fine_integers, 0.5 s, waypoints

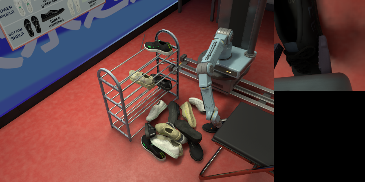R 505 279 47, -38 29 -88, 68 74 -5, 72. Base. Camera 1731 731 1593, -50 -54 -67, -66 74 -10
50517,27946,4701,-9779,-24630,-1829,7200,0,0,0

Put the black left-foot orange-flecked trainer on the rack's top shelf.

50776,28165,4690,-9805,-24592,-1872,7200,0,-102,0
